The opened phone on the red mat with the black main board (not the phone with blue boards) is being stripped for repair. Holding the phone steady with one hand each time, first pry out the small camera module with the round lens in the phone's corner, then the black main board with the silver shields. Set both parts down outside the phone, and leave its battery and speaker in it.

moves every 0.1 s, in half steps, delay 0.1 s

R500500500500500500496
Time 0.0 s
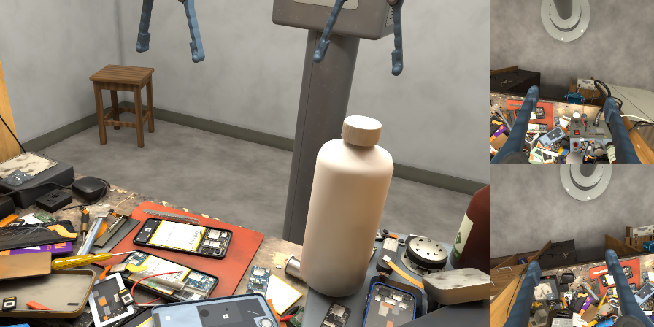C528 R463552465500600500590500457124e428492540 L552544431500600500590500457124e634494422

R501506494500494500500
R502514484500484500488
R505526470500472502500
R507534459500462502493
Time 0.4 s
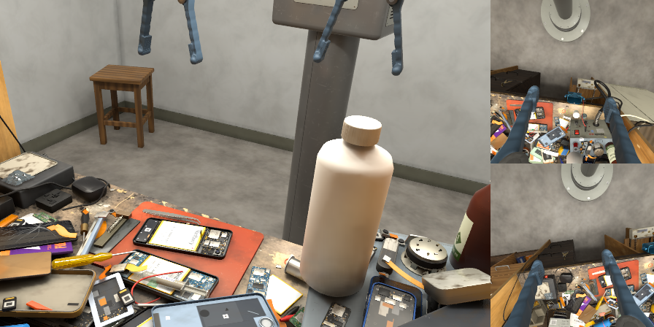C528 R463554463500600500593500463112e429493539 L552544431500600500591500457124e634494422

R510540451498454504500
R508544447498450504492
R508546445498448504500
R508546445498448502493
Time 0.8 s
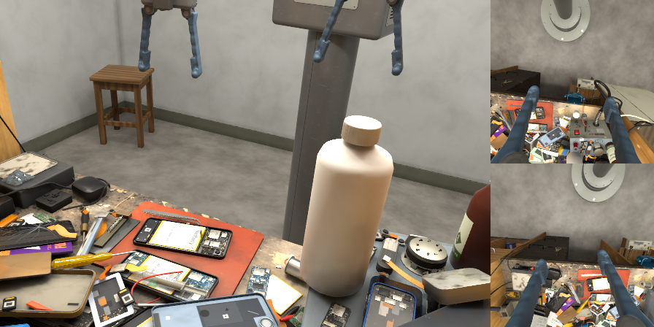C528 R465560455499600499599501488097e432500532 L552544431500600500590500457124e634494422

R508548445498448502500
R510546447498448502492
R510546447498448504500
R510546447498448504493
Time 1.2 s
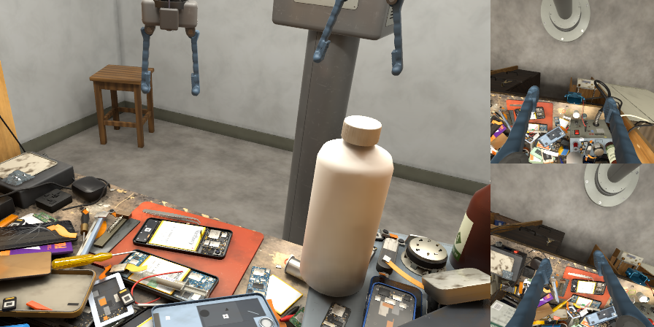C528 R466568446498600498599502516082e437507525 L552544431500600500590500457124e634494422

R508546445498448504500
R508548445498448504493
R508546445498448504500
R510548445498448504492
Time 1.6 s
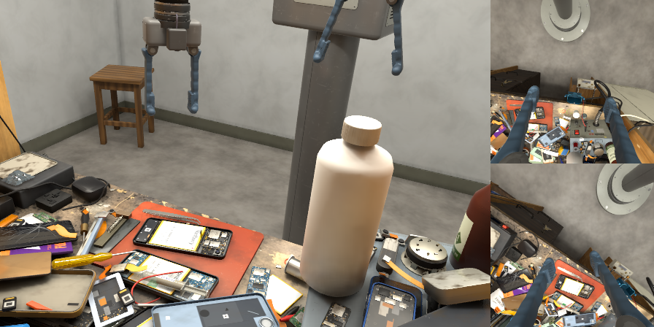C528 R468575438497600497590504543068e443514519 L552544431500600500590500457124e634494422

R510546445496448504500
R510546445498448504493
R508546445498448504500
R508546445498446504493
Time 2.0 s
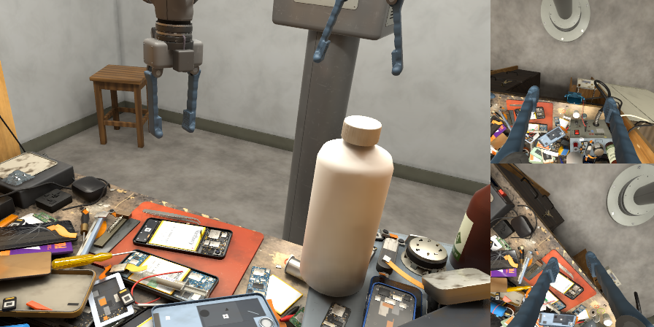C528 R469582429497600495574505567053e450520513 L552544431500600500590500457124e634494422

R510546445498446504500
R510546447496448504492
R510546447496448504500
R508548447498448504495
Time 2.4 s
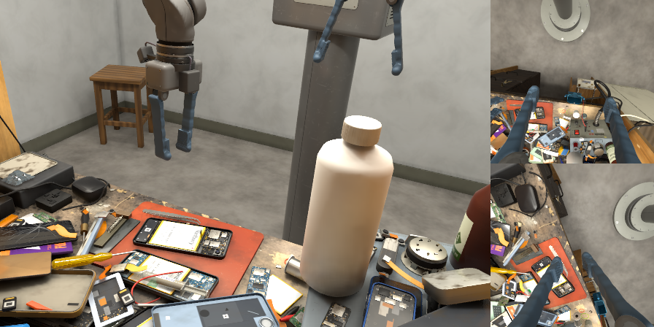C528 R471589421497600494552507585038e459524507 L552544431500600500590500457124e634494422

R508546449498450504500
R507546455498454504500
R505552460498466502500
R504560464
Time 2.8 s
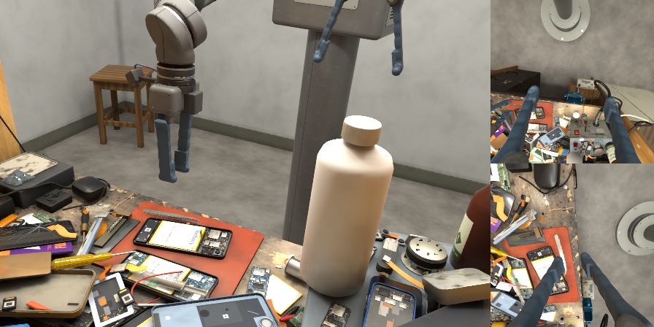C528 R472597413498600492529508595033e468526501 L552544431500600500590500457124e634494422

R504564468
R501564474498496502500
R500550482
hold
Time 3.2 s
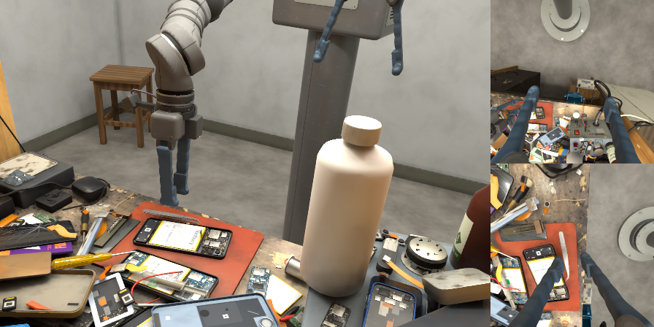C528 R473607409498600492525508596033e480527496 L552544431500600500590500457124e634494422

R499514494
hold
hold
hold
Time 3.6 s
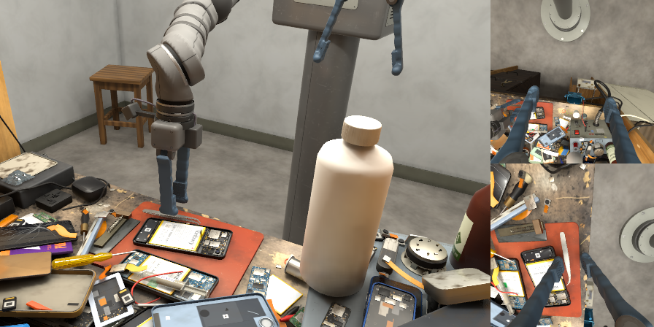C528 R473608408498600491525509596033e482527495 L552544431500600500590500457124e634494422

hold
R500508500
R500516500498502500500
R502520504
R503518508
R504514515
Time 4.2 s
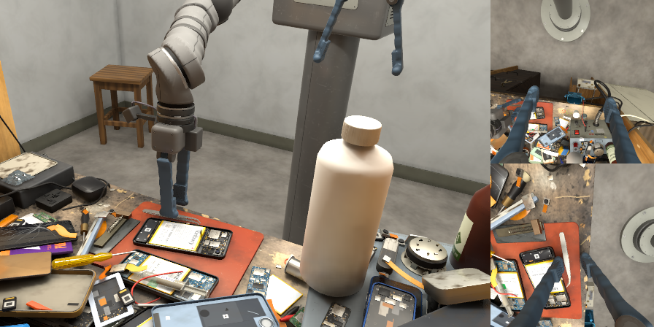C528 R473610408498600491526509596033e481529496 L552544431500600500590500457124e634494422

R504508519
R506504519
R506500519500500500497
R511500509500502500500
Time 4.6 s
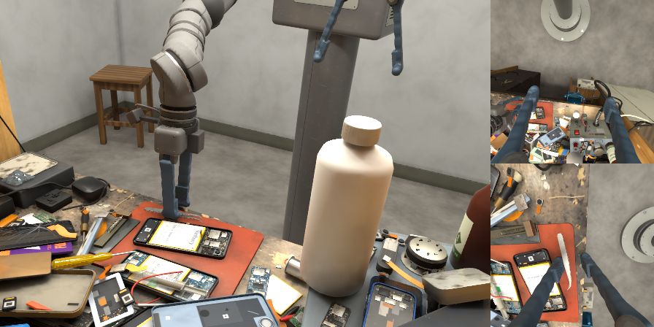C528 R473612411498600490526510596033e475532500 L552544431500600500590500457124e634494422

R516500498500506500492
R524500487500510500500
R530500481500514500492
R535500480500516500500
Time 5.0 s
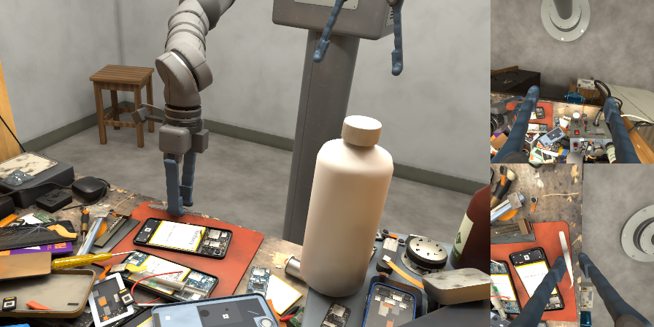C528 R476612411497600491529510595021e478532499 L552544431500600500590500457124e634494422

R535500480500516500496
R533500480500514500500
R528500481500514500500
R520500486
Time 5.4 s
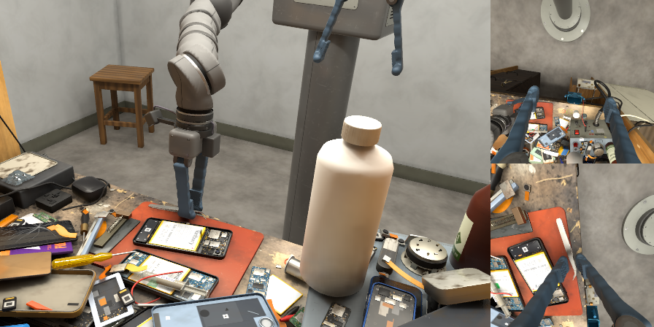C528 R481612408497600491537510592015e485530495 L552544431500600500590500457124e634494422

hold
hold
hold
hold
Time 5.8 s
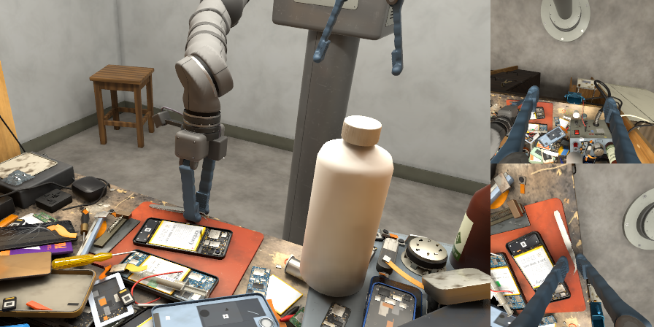C528 R483612407496600491540510591015e488529494 L552544431500600500590500457124e634494422

R504500502502498500500
R507500505504496498485
R507500505
hold
R502500502
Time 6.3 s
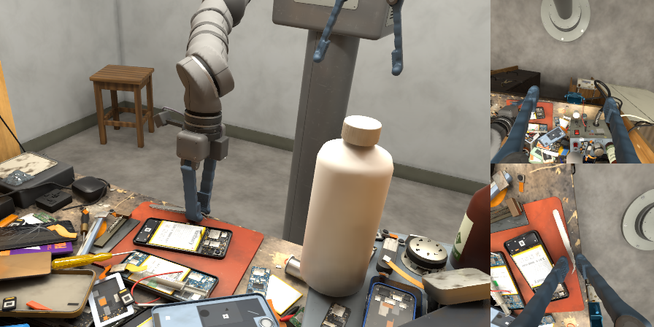C528 R484612407497600493539508592006e490528493 L552544431500600500591500457124e634494422

hold
hold
hold
hold
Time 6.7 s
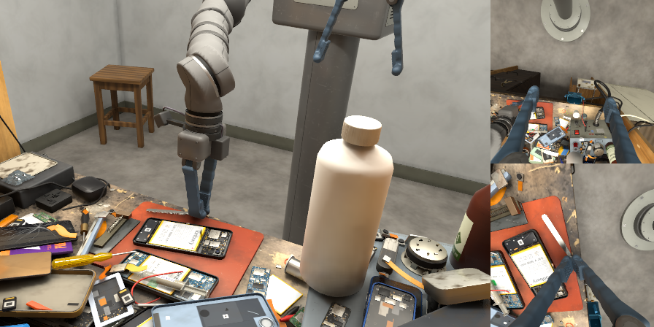C528 R484612407497600493539508592000e490529493 L552544431500600500590500457124e634494422

R500494500
R500488500
R500484500500496500500
R500486502500492500510
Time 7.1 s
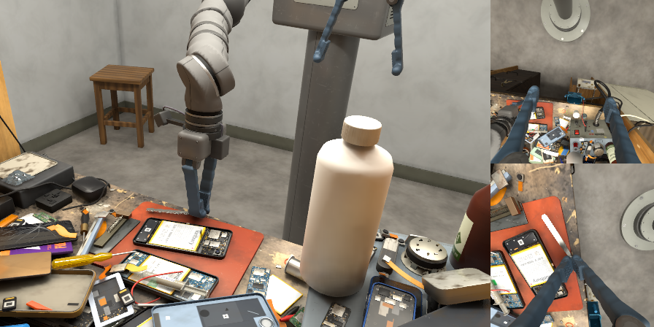C528 R484611407497600493538508592000e488529494 L552544431500600500590500457124e634494422

R502490502502482500500
R502494504502474500517
R501498506504468500500
R501498506504464502505
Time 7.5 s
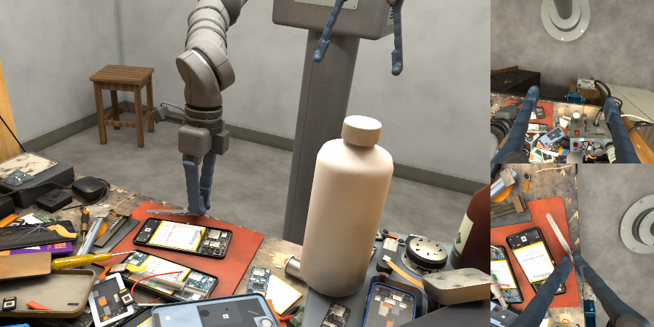C528 R484609408498600493529507595017e487529494 L552544431500600500590500457124e634494422

R499500506504468502500
R502498504502476500500
R500498502502486500500
hold
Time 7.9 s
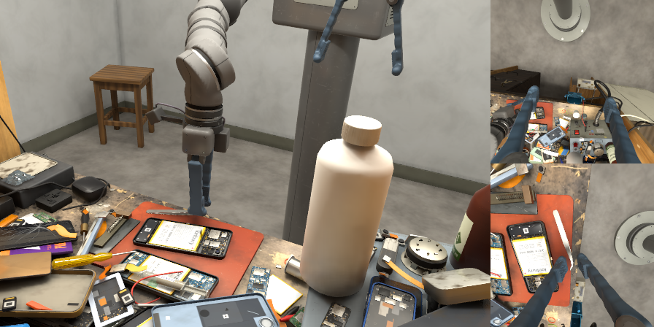C528 R485609408498600494514506599020e487529494 L552544431500600500591500457124e634494422

R500500500
hold
hold
R500504498498504500500
R501508494496508502497
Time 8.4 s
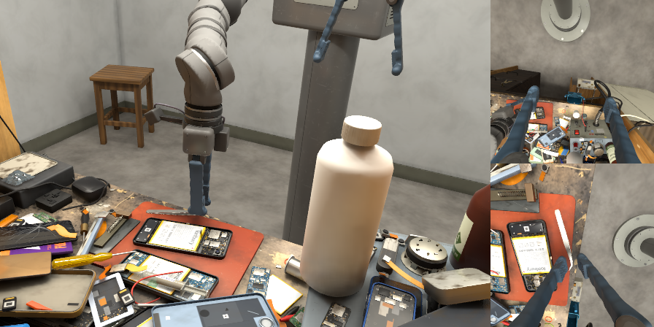C528 R484609409498600495512505599020e487528494 L552544431500600500590500457124e634494422

R501512494
R501514494498506502495
R500514496
R500514498500502500500
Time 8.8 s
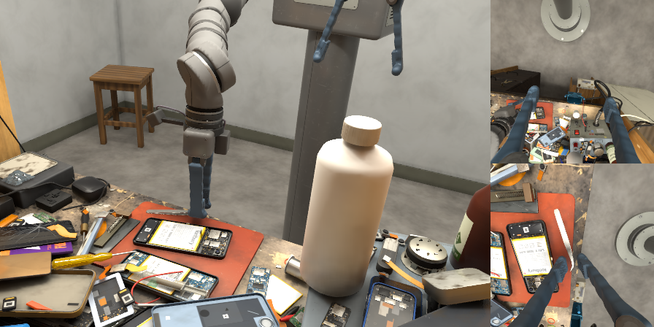C528 R485611408497600493515507599015e489529494 L552544431500600500590500457124e634494422

R500510498
hold
hold
hold
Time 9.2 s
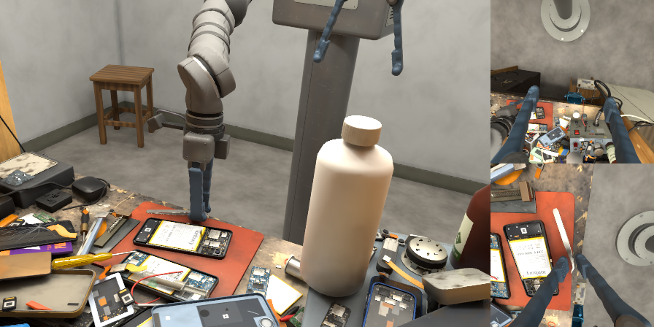C528 R485612408497600493516507598015e491529493 L552544431500600500590500457124e634494422

hold
hold
hold
hold
R500502500500500500485
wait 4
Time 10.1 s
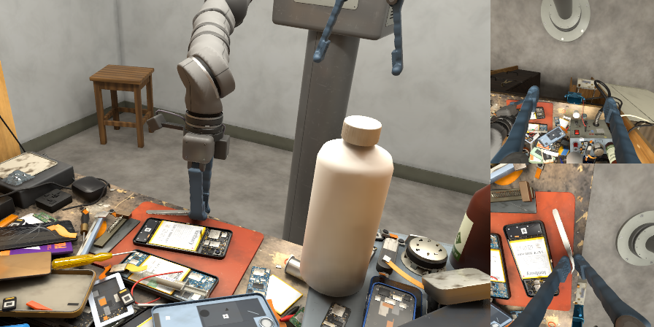C528 R484612407497600493516507598005e491529493 L552544431500600500590500457124e634494422

hold
hold
hold
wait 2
R502484504
